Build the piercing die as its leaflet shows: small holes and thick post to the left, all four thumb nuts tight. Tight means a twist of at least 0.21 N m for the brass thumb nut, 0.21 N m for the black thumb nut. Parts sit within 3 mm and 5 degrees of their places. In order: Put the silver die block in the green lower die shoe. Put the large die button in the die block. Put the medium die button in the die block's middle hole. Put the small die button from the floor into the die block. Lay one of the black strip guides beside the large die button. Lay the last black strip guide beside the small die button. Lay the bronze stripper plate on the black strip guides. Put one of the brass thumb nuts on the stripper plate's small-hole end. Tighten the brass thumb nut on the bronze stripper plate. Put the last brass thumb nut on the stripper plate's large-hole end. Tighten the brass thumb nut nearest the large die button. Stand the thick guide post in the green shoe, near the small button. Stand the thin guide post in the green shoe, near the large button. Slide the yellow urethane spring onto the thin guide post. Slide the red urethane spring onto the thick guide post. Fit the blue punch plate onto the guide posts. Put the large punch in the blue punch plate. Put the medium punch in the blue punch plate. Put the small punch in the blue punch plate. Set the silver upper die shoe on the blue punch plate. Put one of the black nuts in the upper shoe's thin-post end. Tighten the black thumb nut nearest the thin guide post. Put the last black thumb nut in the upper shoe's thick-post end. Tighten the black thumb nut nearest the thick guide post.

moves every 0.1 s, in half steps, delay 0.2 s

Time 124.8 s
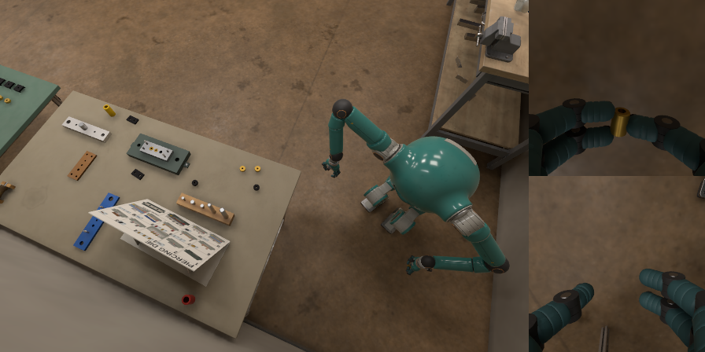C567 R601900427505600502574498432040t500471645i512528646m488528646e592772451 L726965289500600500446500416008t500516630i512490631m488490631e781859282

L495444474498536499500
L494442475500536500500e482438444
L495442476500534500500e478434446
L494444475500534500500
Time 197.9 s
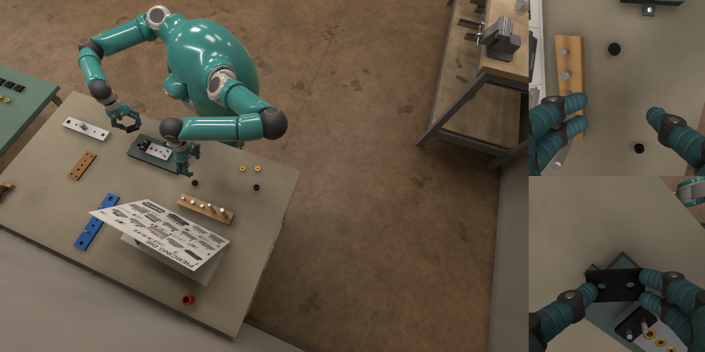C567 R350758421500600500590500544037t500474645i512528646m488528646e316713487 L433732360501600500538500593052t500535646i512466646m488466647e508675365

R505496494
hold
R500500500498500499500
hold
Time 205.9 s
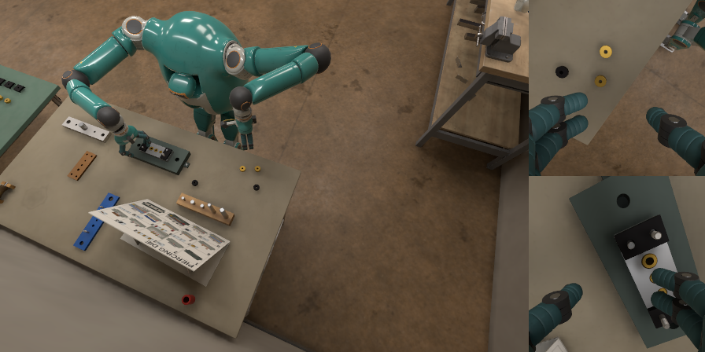C567 R361759393500600501573499568062t500460646i512539646m488539646e311713445 L484732388501600500486500599052t500535646i512466646m488466647e546675429

R380504493501554502500
R382508492500552500500
R382508492498552501500e474490537
R382510492499552503500
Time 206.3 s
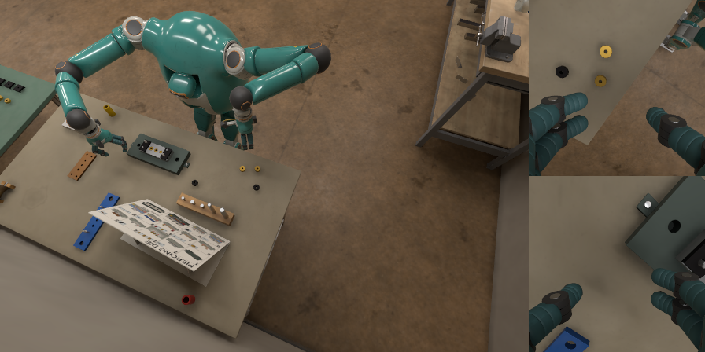C567 R334760391501600502595499532062t500460646i512539646m488539646e302712456 L484732388501600500486500599052t500535646i512466646m488466647e546675429

R384512491501552502500
R383516489500554500500
R384518491498552501500
R396524493499546503500
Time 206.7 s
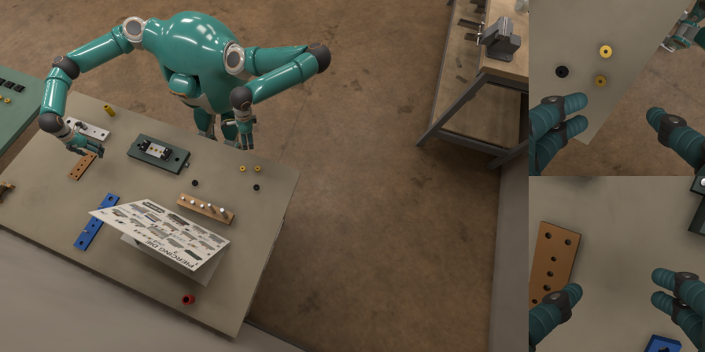C567 R308762389501600501600499493062t500460646i512539646m488539646e297711462 L484732388501600500486500599052t500535646i512466646m488466647e546675429

R420530494501536502500
R449528497501524502500
R478516498
hold
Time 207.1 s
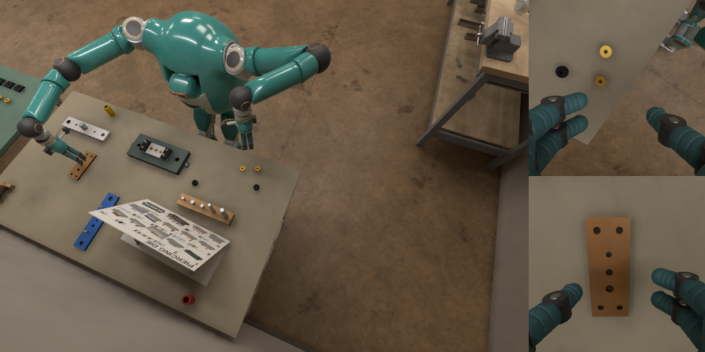C567 R288768388501600501592499462062t500460646i512539646m488539646e298712461 L484732388501600500486500599052t500535646i512466646m488466647e546675429

hold
hold
R500500500
R500506500
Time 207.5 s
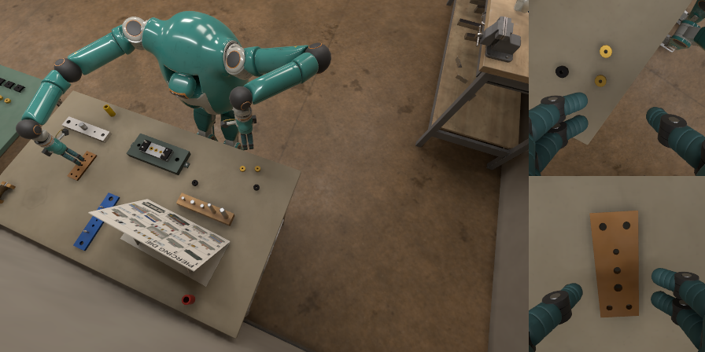C567 R286769387501600501591500460062t500460646i512539646m488539646e298713461 L484732388501600500486500599052t500535646i512466646m488466647e546675429

R502524499
R501538497
R501542497498500501500
R499538498
R500532500
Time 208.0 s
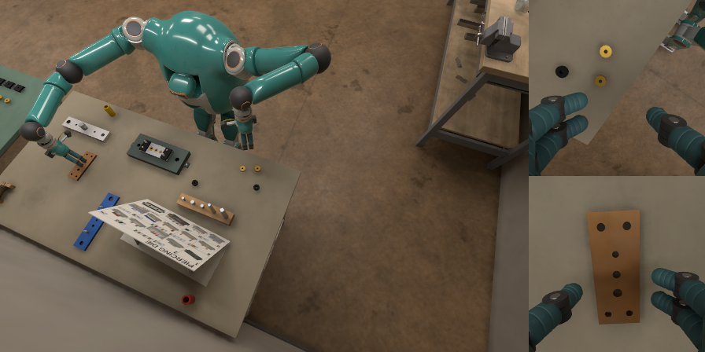C567 R287772387500600501592500460062t500460646i512539646m488539646e299715461 L484732388501600500486500599052t500535646i512466646m488466647e546675429

R500524500
R500518500
R500510500
hold
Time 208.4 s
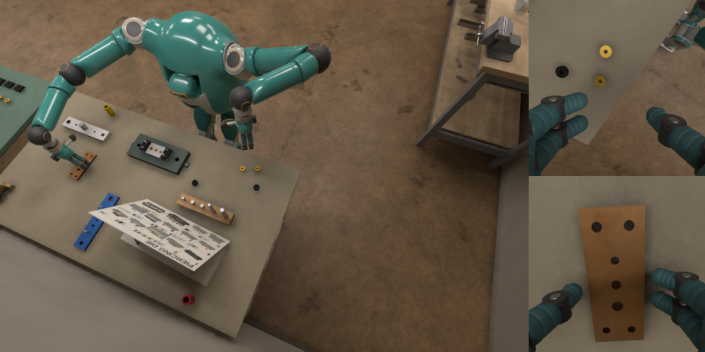C567 R287781387500600500592500460062t500460646i512539646m488539646e299719461 L484732388501600500486500599052t500535646i512466646m488466647e546675429

hold
Rt500503500i500498500m500498500
Rt500505500i500495500m500495500
Rt500505500
Rt500505500i500495500m500495500
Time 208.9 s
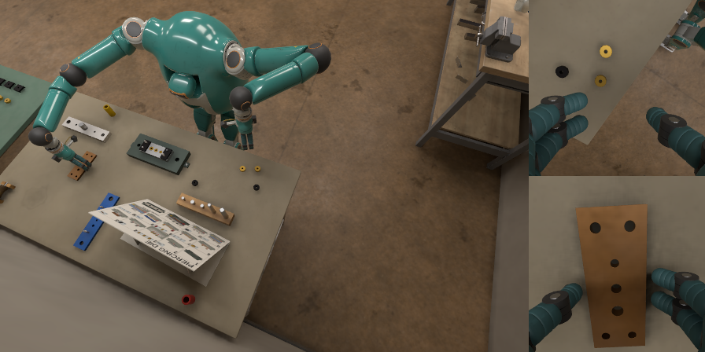C567 R287782387500600500592500460061t500460646i512539646m488539646e299720461 L484732388501600500486500599052t500535646i512466646m488466647e546675429

Rt500505500i500495500m500495500
Rt500505500i500495500m500495500
Rt500500499i500495500m500496500
Rt500503499i500499500m500499500
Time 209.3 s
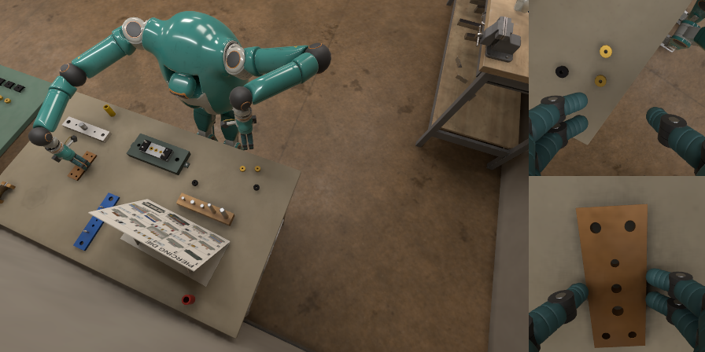C567 R287782387500600500592500460050t500466646i512533646m488533646e299719461 L484732388501600500486500599052t500535646i512466646m488466647e546675429

Rt500506499i500497500m500497500
Rt500507499
R500498500t500506499i500496499m500496499
Rt500506499i500495499m500495499
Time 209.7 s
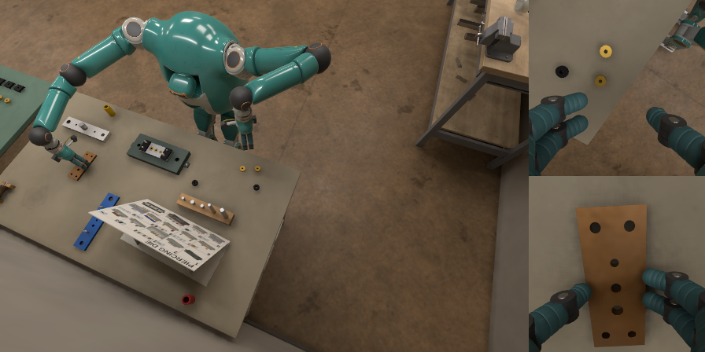C567 R287782387500600500592500460044t500469645i512530646m488530646e299719461 L484733388501600500486500599052t500535646i512466646m488466647e546675429

Rt500506499i500494499m500494499
Rt500506499i500494499m500495499
Rt500507499m500494499
Rt500508498i500493499m500493499
Rt500509498
Rt500510497i500492498m500492498
Rt500511497i500491498m500491498
hold
Rt500512497i500490498m500490498
Rt500513496i500489497m500489497
hold
Rt500515495i500488497m500488497
hold
Rt500517494i500486496m500486496
hold
Rt500518494i500485496m500485496
Rt500519493i500484496
hold
Rt500521492i500483495m500483495
hold
Rt500523491i500482494m500482494
R500500500
R500498500t500524490i500480494m500481494
R500494500
R500488500t500526489i500479493m500479493
R500478500
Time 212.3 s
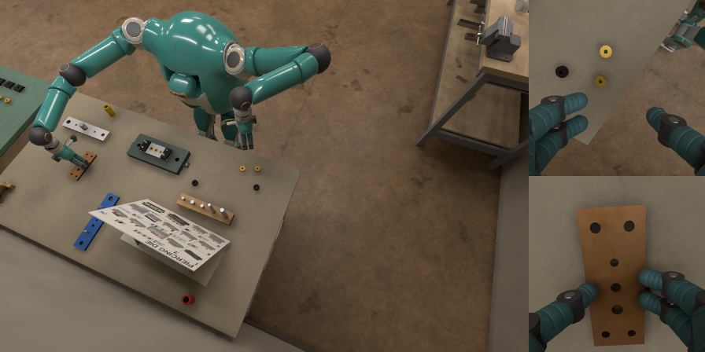C567 R287781387500600500592500460037t500474645i512527646m488528646e299719461 L484733388501600500486500599052t500535646i512466646m488466647e546675429

R502466499e496478502
R509452501500504500500e494472502
R519444503500510500500e493474505
R548438506500524500500e490476513
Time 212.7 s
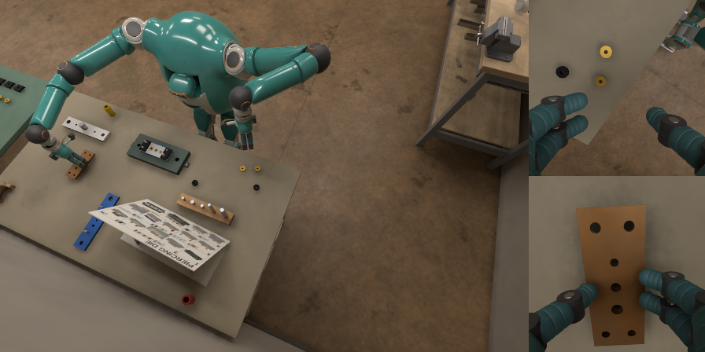C567 R287777387500600500591500459037t500474645i512527646m488527646e299717461 L484732388501600500486500599052t500535646i512466646m488466647e546675429

R580434511500538500500e489478515
R599442516499548498500e491484510
R606454515499552498500e497490503
R606466515502554499500e504496494
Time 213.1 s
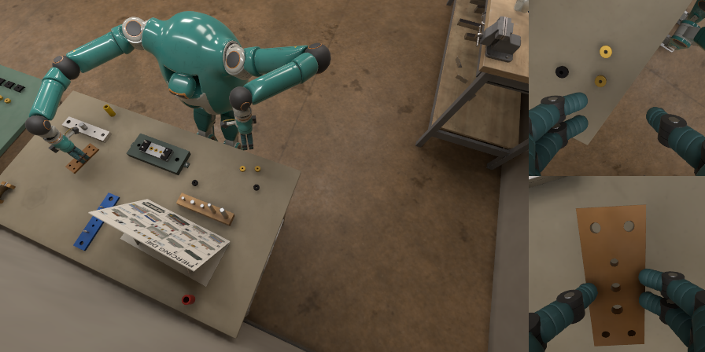C567 R297765388500600500583500444037t500474645i512527646m488527646e296712464 L484733388501600500486500599052t500535646i512466646m488466647e546675429

R608474516502554499500e509498485
R608478516501554497500e511500480
R607482514501554497500e515504474
R607488514502552499500e521506468
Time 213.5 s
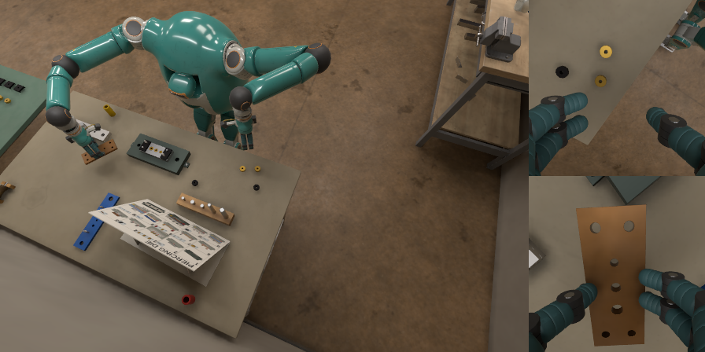C567 R323757393500600500550500413037t500474645i512527646m488527646e297711463 L484732388501600500486500599052t500535646i512466646m488466647e546675429

R607488514500552500500e522496465
R607492514499554498500e525482462
R608496516501554497500e530488457
R606498515500552500500e539500454
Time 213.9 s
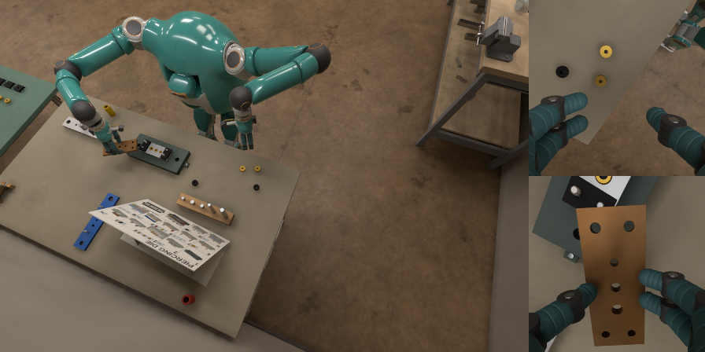C567 R346755396500600499512499401037t500474645i512527646m488527646e301711456 L484733388501600500486500599052t500535646i512466646m488466647e546675429

R604506516500552500500e545510451
R587512512500544500500e542512459
R564522508502534499500e532516472
R535514505501520497500e517512484
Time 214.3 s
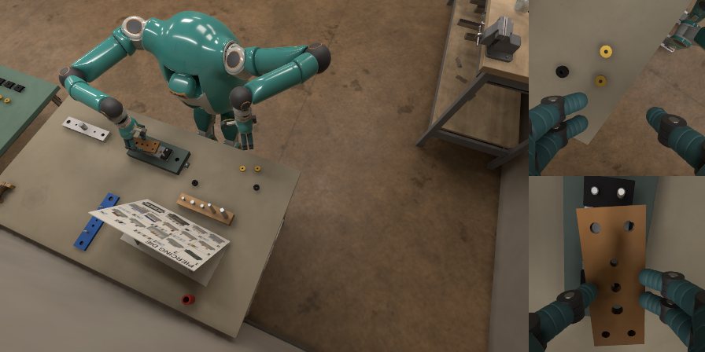C567 R369757399500600499473499404037t500474645i512527646m488527646e309711446 L484732388501600500486500599052t500535646i512466646m488466647e546675429

R512504504e505504496
hold
hold
hold
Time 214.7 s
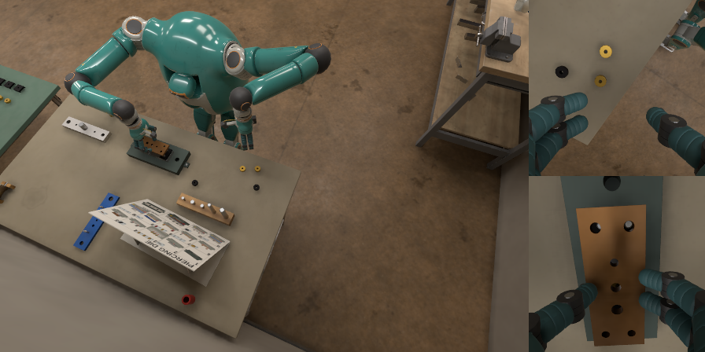C567 R376760400500600499461500408037t500474645i512527646m488527646e314713442 L484732388501600500486500599052t500535646i512466646m488466647e546675429

R499498498498498501500
R499500498
R501504497
R501506497
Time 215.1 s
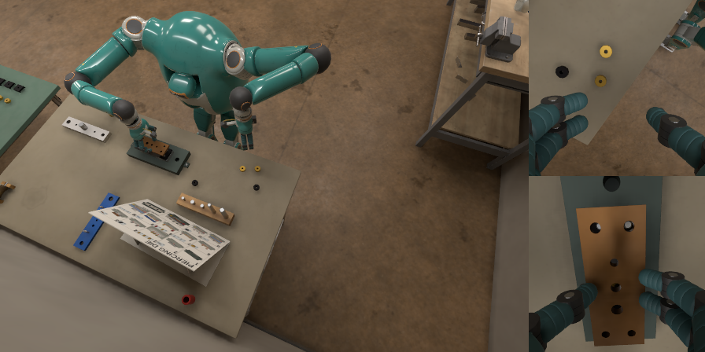C567 R376760400500600499462499407037t500474645i512527646m488527646e314713442 L484733388501600500486500599052t500535646i512466646m488466647e546675429

R499506498
R500506500
R501506502
R500508500
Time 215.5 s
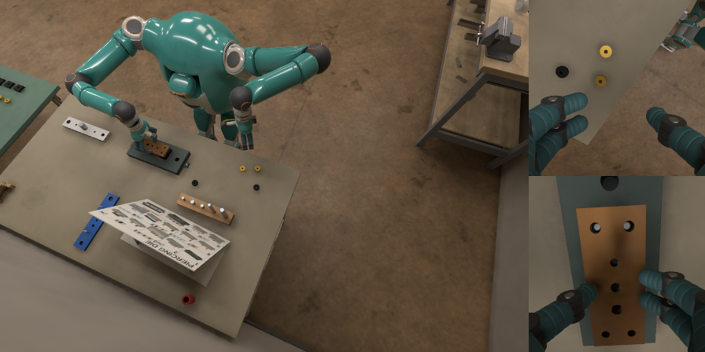C567 R376762400500600499462499407037t500474645i512527646m488527646e314714442 L484733388501600500486500599052t500535646i512466646m488466647e546675429

R500508500
R500506500
R500506500
R500508500
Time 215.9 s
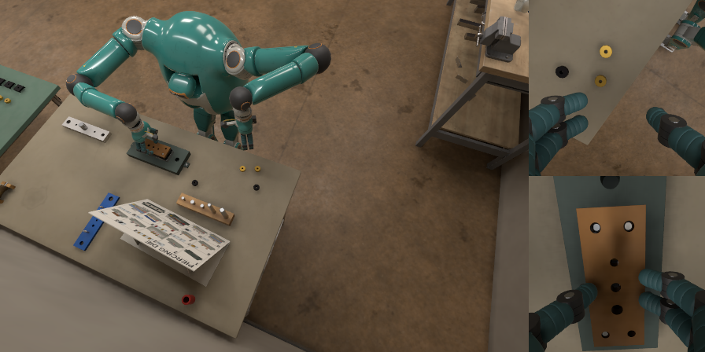C567 R376764400500600499462499407037t500474645i512527646m488527646e314716443 L484733388501600500486500599052t500535646i512466646m488466647e546675429

R500508500
R500506500
R500502500
R500496500
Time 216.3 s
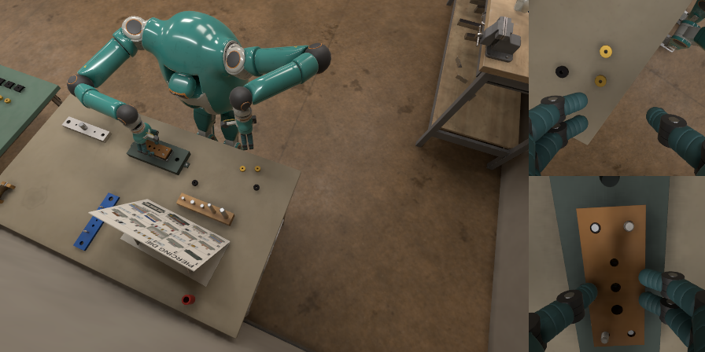C567 R376767400500600499462499407037t500474645i512527646m488527646e314717443 L484733388501600500486500599052t500535646i512466646m488466647e546675429

hold
hold
hold
hold
hold
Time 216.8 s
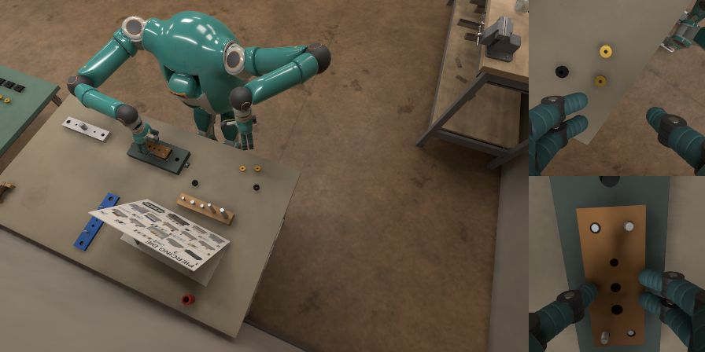C567 R376767400500600499462499407037t500474645i512527646m488527646e314717443 L484733388501600500486500599052t500535646i512466646m488466647e546675429

R500500500
Rt500521492i500483495m500483495
Rt500507498i500495499m500495499
Rt500494500i500505500m500505500
Rt500491500i500507500m500507500
Rt500489500i500508500m500508500
R500500500t500494500i500505500m500505500
Ri500502500m500502500
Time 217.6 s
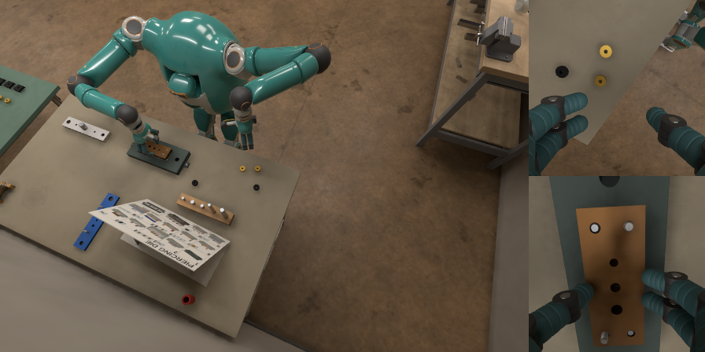C567 R376767400500600499462499407046t500468645i512531646m488531646e314717443 L484733388501600500486500599052t500535646i512466646m488466647e546675429

hold
R500494500
R500488500
R500480500
R500474500
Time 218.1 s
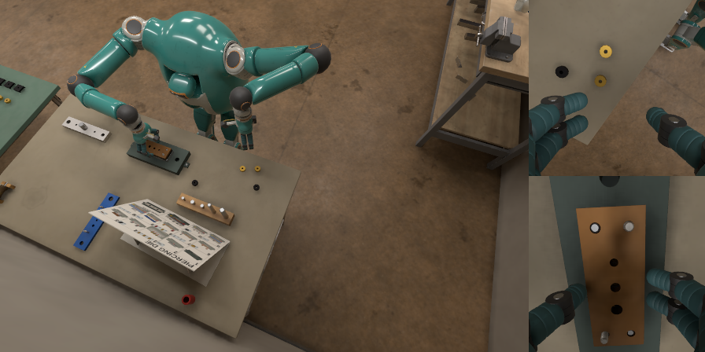C567 R376766400500600499462499407053t500464645i512534646m488534646e314717443 L484733388501600500486500599052t500535646i512466646m488466647e546675429

R500478500
hold
hold
hold
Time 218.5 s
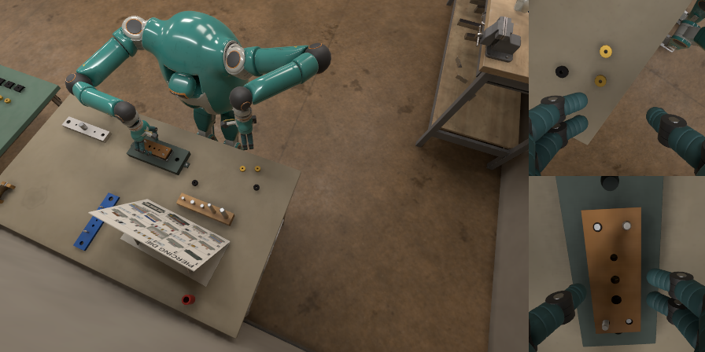C567 R376762400500600498462499407053t500464645i512534646m488534646e314715442 L484733388501600500486500599052t500535646i512466646m488466647e546675429

R489484509 L497518497500496500500t500495500i500505500m500505500
R476466521 L490540491500490500500
R457454537498500501500e459458536 L484562487500484500500t500495500m500505500
R440450555e443442556 L482576483500480500500t500499500i500501500m500501500
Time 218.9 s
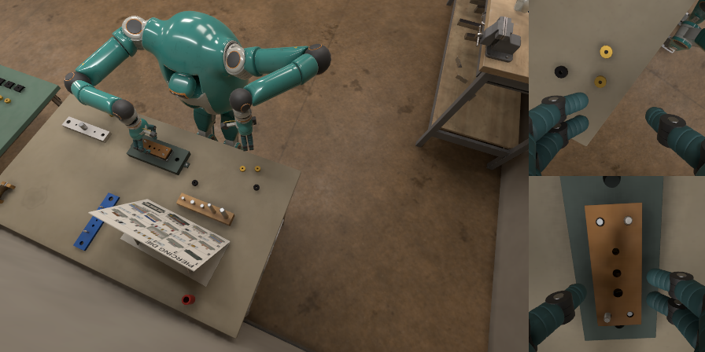C567 R374759401500600499462499407053t500464645i512534646m488534646e313714443 L484735387501600500483500599048t500533646i512468646m488468647e546675428

R431452563e440450570 L480582482500478500500t500492498i500505499m500506499
R430458566503500501500e445466577 L477584481500478500500t500498500i500503500m500502500
R428462566 L479584480498478501500t500494499i500504499m500505499
R427464564 L482584482498478501500t500501501i500500501m500500501
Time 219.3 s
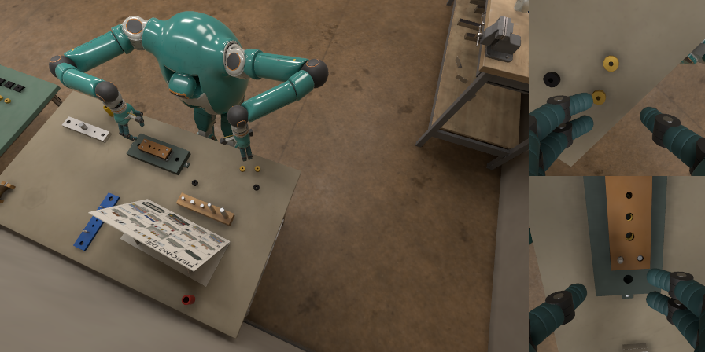C567 R361749413500600497462498407053t500464645i512534646m488534646e302704455 L479752384501600501469499595038t500528645i512472646m488472646e544682420

R428464566 L483568485500482500500m500499500
R426466567 L487550490500486500500
R426468567 L493526494498492501500m500499500
R426470567 L499508498t500501500
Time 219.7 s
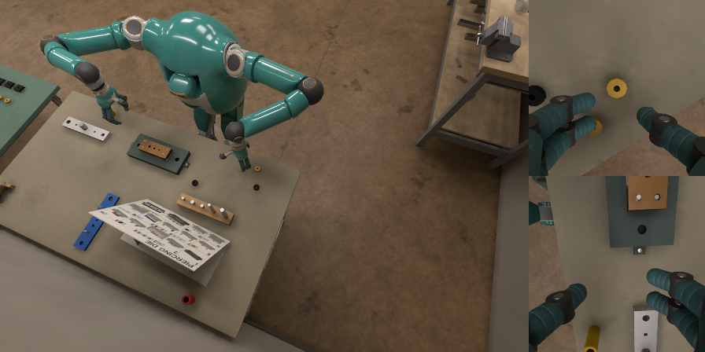C567 R345741427500600498462498407053t500464645i512534646m488534646e291698475 L476769380501600501455499589037t500527645i512473647m488473647e542693411

R426472567
R426476567503500501500
R425478570 L500500500
R428484566
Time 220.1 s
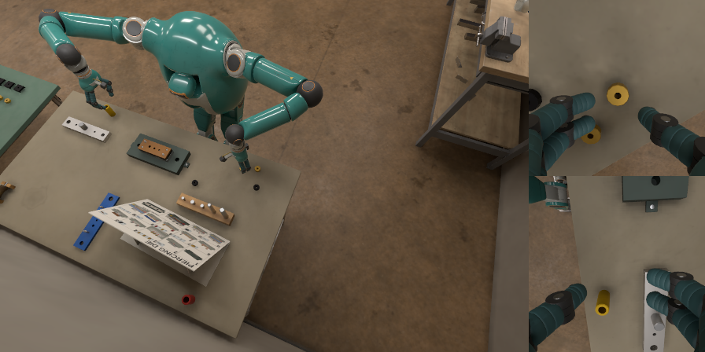C567 R328734442500600498462498407053t500464645i512534646m488534646e288689502 L475771380500600500453500588038t500528646i512473647m488473647e541696410

R440496555
R458508539
R477508518
hold
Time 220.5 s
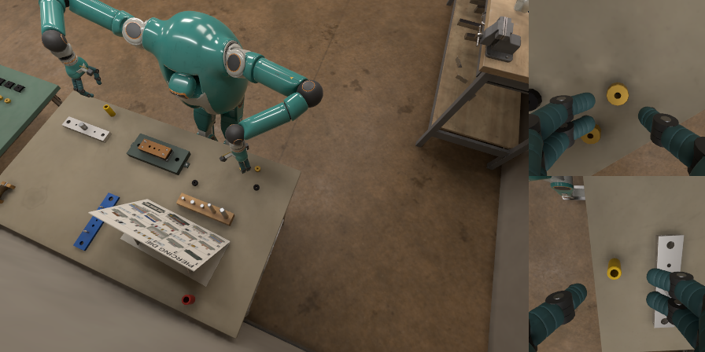C567 R314732455500600499462499407053t500464645i512534646m488534646e295677527 L475771380500600500453500588038t500528646i512473647m488473647e541695410

hold
hold
L498522501
L498544501
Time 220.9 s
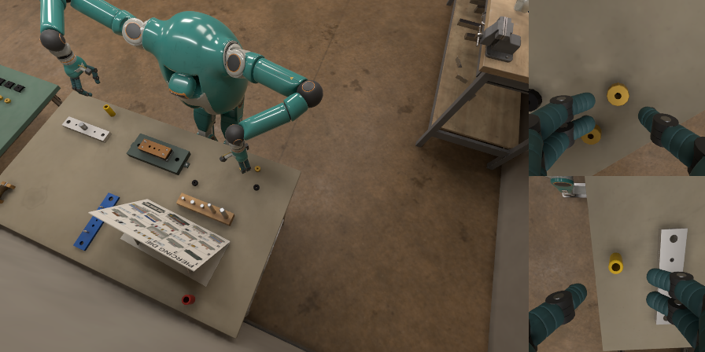C567 R312733457500600499462499407053t500464645i512534646m488534646e298675531 L475771380500600500453500588038t500528646i512473647m488473647e541696410

R500500500 L500548500
L500538500
L500528500
L500518500
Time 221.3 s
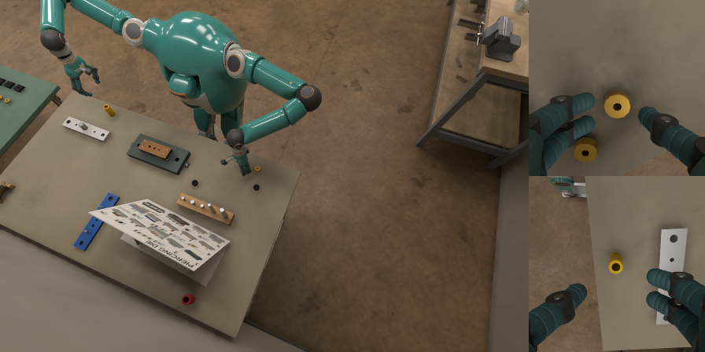C567 R312733457500600499462499407053t500464645i512534646m488534646e298675531 L475779380501600500453500588038t500528646i512473647m488473647e541699408

L500508500
hold
hold
Lt500496500i500505500m500504500
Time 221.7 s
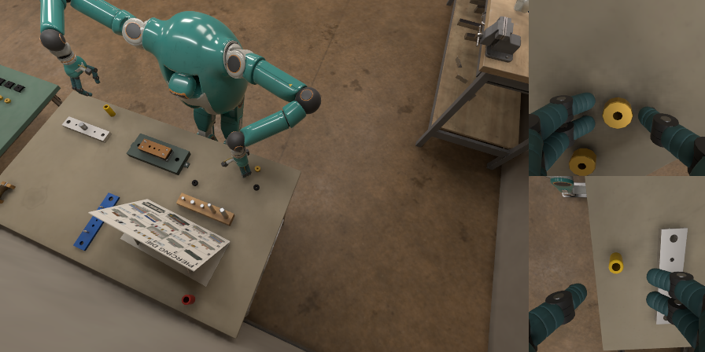C567 R312733457500600499462499407053t500464645i512534646m488534646e298675531 L475782380500600500453500588038t500528646i512473647m488473647e540702407

Lt500495500i500506500m500505500
Lt500495500i500506500m500505500
Lt500495500i500506500m500505500
Lt500495500i500506500m500505500
Lt500495500i500506500m500505500
Lt500495500i500506500m500505500
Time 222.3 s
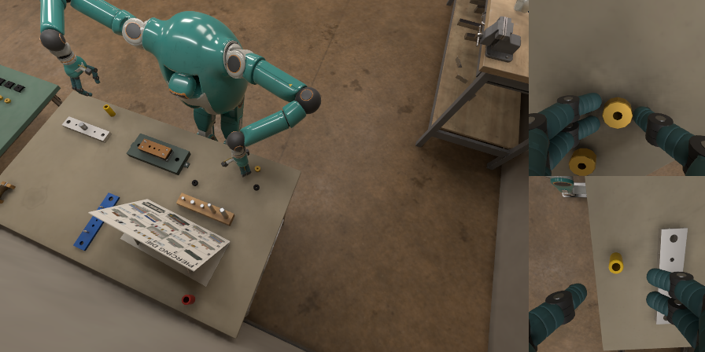C567 R312733457500600499462499407053t500464645i512534646m488534646e298675531 L475782380500600500453500588027t500523646i512479647m488478647e540702407

Lt500499500i500501500m500505500
Lt500498499i500502499m500501499
Lt500493497i500506497m500504498
Lt500488495i500509496m500507497
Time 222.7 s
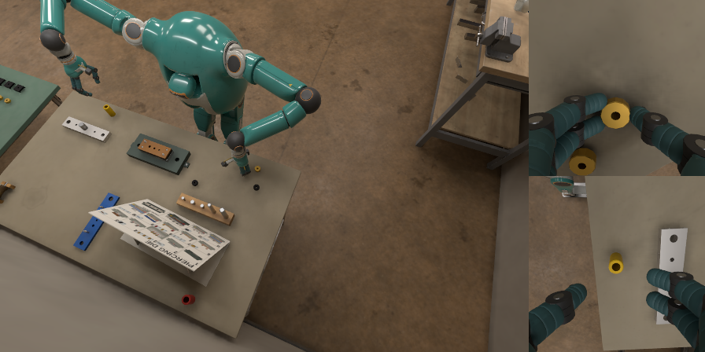C567 R312733457500600499462499407053t500464645i512534646m488534646e298675531 L475782380500600500453500588020t500520646i512483648m488482647e540702407

Lt500490496i500508497
hold
Lt500491497
hold
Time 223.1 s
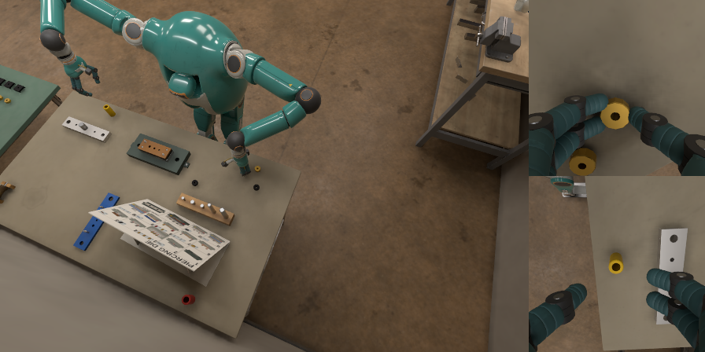C567 R312733457500600499462499407053t500464645i512534646m488534646e298675531 L475782380501600500453500588018t500518645i512484646m488483646e540702407

Lt500490497i500508498m500507498
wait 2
L500492500t500490496i500509497m500508497
L498484501500498500500
L487474501500486500500
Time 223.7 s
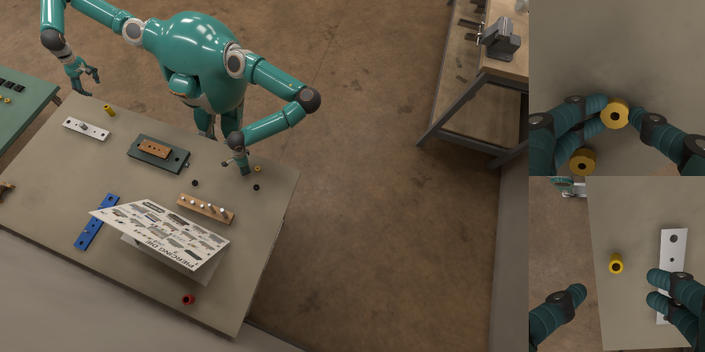C567 R312733457500600499462499407053t500464645i512534646m488534646e298675531 L475782380500600500453500588017t500518645i512484647m488482646e540702407

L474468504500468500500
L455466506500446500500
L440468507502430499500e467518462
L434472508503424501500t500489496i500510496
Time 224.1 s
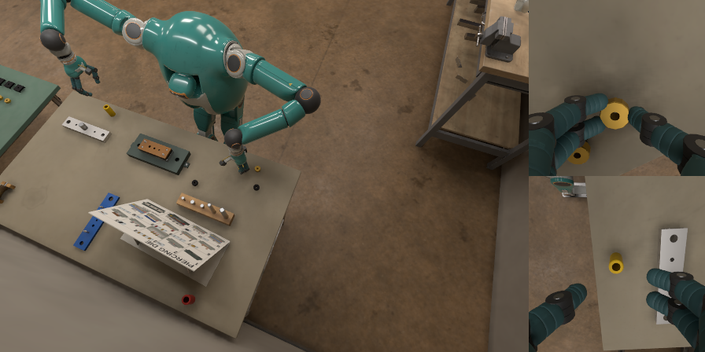C567 R312733457500600499462499407053t500464645i512534646m488534646e298675531 L472777380500600500443500582017t500518645i512484647m488483646e539701406

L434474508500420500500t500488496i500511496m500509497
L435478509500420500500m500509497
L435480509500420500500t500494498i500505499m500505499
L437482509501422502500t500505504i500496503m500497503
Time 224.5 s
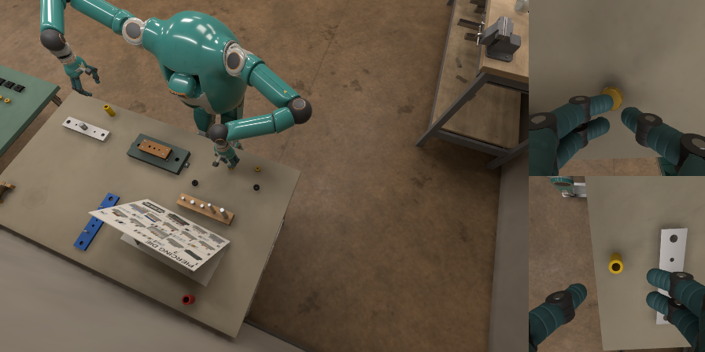C567 R312733457500600499462499407053t500464645i512534646m488534646e297675531 L458771382500600500408500539003t500510642i512491644m488488644e531706398

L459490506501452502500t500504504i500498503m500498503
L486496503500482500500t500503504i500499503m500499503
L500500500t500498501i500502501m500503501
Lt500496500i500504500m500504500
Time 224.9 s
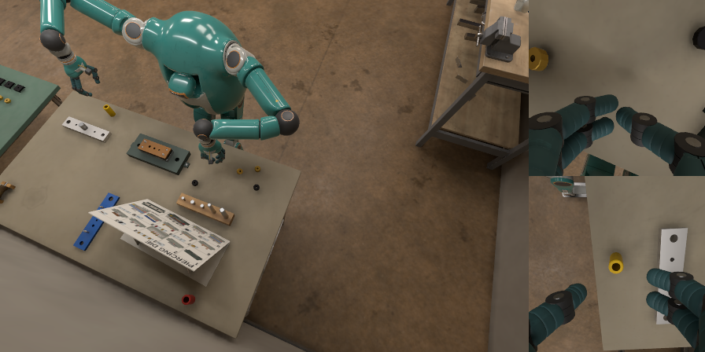C567 R312733457500600499462499407053t500464645i512534646m488534646e298675531 L446767383500600500400500491000t500508643i512493645m488490645e521711390

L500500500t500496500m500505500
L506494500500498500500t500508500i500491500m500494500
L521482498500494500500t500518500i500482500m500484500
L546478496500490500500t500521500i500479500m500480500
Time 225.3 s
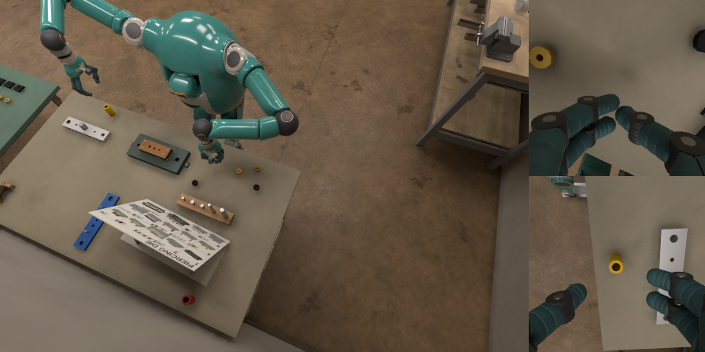C567 R312733457500600499462499407053t500464645i512534646m488534646e298675531 L446767383500600500401500487000t500507645i512495646m488492646e520711390

L579490493500484500500m500485500
L602504491500478500500t500507500
L608512490500478500500
L607518491502478499500
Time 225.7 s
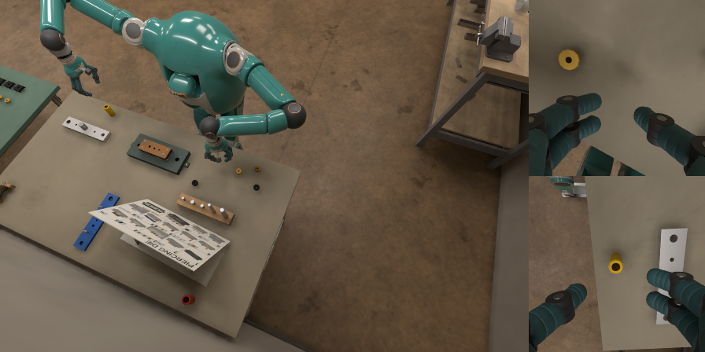C567 R312733457500600499462499407053t500464645i512534646m488534646e298675531 L456764382500600500402500480033t500526645i512476646m488476647e530705396

L606522489502476499500
L599524490499478498500
L579520493499484498500
L554514495500488500500
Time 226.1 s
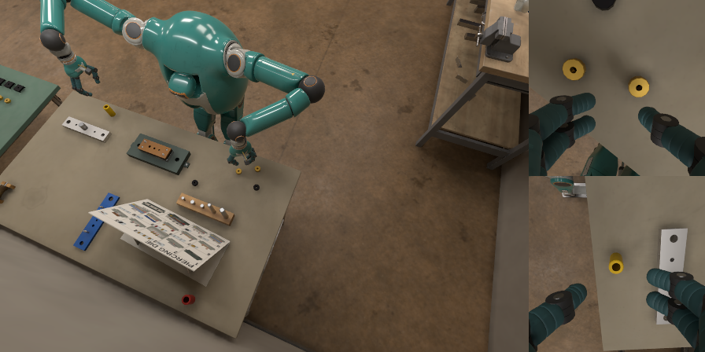C567 R312733457500600499462499407053t500464645i512534646m488534646e298675531 L480768380500600501407500463038t500528645i512473646m488473647e544691414

L525506498
L506502500
hold
hold
